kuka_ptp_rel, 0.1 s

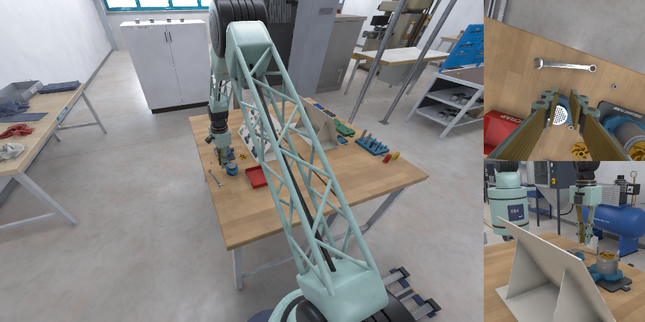R joints -1 54 92 0 34 80, 884 12 98, 0 0 -100, 98 20 0, 24. Torso joints 281. Camera 59 182 858, 70 -25 -66, -34 -94 0

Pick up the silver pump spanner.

PTP_REL {A1 -0.47, A2 -0.09, A3 0.19, A4 -0.23, A5 -0.15, A6 9.06}
